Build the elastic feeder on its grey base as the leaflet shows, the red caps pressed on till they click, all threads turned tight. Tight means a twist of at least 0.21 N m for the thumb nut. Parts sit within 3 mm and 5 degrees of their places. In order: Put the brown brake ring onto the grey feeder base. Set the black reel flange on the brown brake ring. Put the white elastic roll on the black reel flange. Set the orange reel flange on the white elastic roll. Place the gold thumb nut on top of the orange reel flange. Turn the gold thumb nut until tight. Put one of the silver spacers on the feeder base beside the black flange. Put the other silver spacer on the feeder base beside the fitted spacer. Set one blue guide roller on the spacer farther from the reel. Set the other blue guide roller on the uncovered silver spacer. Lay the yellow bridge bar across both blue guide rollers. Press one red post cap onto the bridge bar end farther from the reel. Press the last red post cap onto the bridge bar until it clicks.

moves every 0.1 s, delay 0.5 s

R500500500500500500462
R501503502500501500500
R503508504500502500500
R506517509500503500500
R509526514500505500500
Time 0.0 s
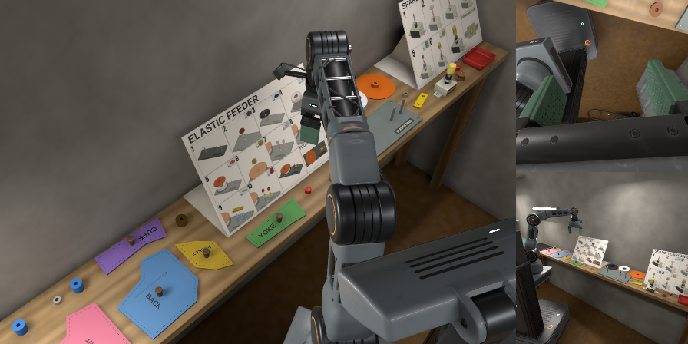C549 R533691450500600501538499592094e541660368

R512534518500506500500
R514540521500507500500
R514543522500508500500
R515543523500508500500
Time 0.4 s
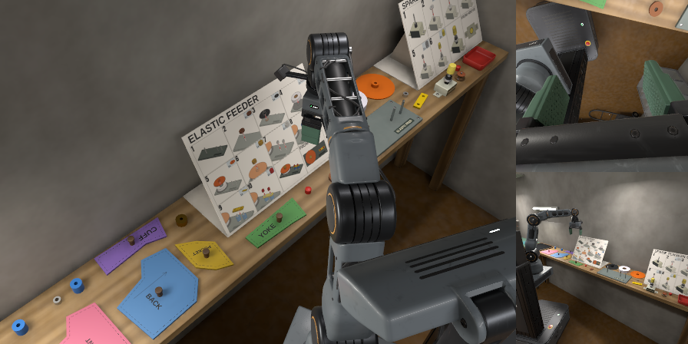C549 R535696453500600501542499591074e541660369

R515542522500508500500
R515542523501508500500
R514543523501508500500
R515543522500507500500
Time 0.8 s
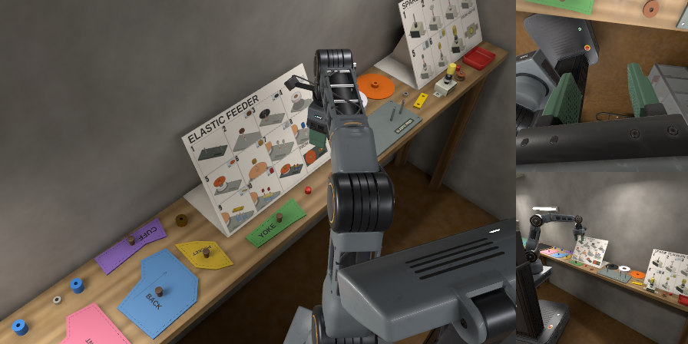C549 R540712461500600500551500586056e542662377

R515543523500507499500
R515543523501507499500
R513544521501506500500
R512544519500504500500
